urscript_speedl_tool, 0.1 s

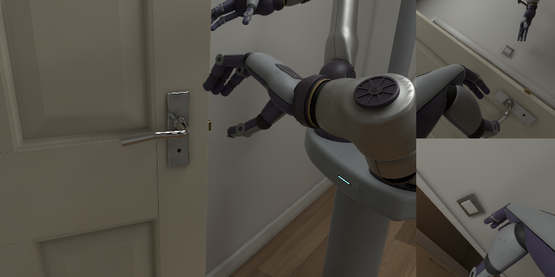R 57 118 1170, -58 44 -69, -76 1 65, 106, tips 16 -12 136, 28 115 137, 6 116 138, -18 116 134. L 37 195 600, -63 63 46, 24 72 -65, 56, tips 17 -15 137, 26 -87 138, 6 -87 138, -15 -88 134. Camera 1282, 1 38 93, 100 -2 0

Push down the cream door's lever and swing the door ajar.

speedl(in_tool([0.000, 0.000, 0.000, 0.00, 0.00, 0.00]), a=5) # right
rq_move(0) # right
set_thumb([0.000, 0.000, 0.000]) # right
set_index([0.000, 0.000, 0.000]) # right
set_middle([0.000, 0.000, 0.000]) # right
set_ring([0.000, 0.000, 0.000]) # right
speedl(in_tool([0.000, 0.000, 0.000, 0.00, 0.00, 0.00]), a=5) # left
rq_move(119) # left
set_thumb([0.000, 0.000, 0.000]) # left
set_index([0.000, 0.000, 0.000]) # left
set_middle([0.000, 0.000, 0.000]) # left
set_ring([0.000, 0.000, 0.000]) # left
